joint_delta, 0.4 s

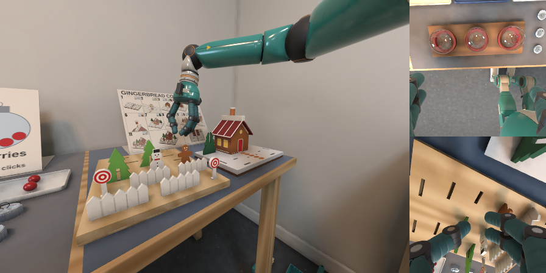R joints 113 74 -76 88 -68 83 9, 565 -228 112, -5 26 -96, -88 -48 -8, 17, tips 0 -18 145, 12 17 147, -12 16 147. L joints 127 104 -57 120 -55 113 -35, 355 323 296, 0 0 -100, 0 -100 0, 126, tips 0 75 145, 12 -74 147, -12 -74 147. Torso joints 350. Base. Head -34 10. Camera 167 -52 167, 81 -55 -18, -56 -83 0

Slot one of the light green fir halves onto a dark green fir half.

R472426524427556498360501t500500500i500500500m500501500 B500500500 E500501
